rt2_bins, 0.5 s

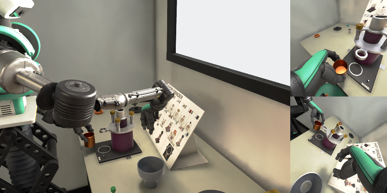R 484 -209 201, 0 0 -100, 0 100 0, 30, tips 15 24 124, 24 69 125, 6 70 125, -10 40 66, -22 39 59. L 262 42 83, 43 -26 -87, -52 -86 0, 48, tips 16 -15 124, 24 -77 125, 7 -78 125, -10 -43 56, -22 -41 51. Base. Camera 172 -972 651, 34 87 -35, 93 -37 -2

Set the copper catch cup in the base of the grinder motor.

0 128 128 128 128 128 128 177 128 128 128 128 128 128 128 128 128 128 128 128 128 128 128 121 101 121 129 128 131 168 128 128 128 128 128 128 128 128 128 128 128 128 128 128 128 128 128 128
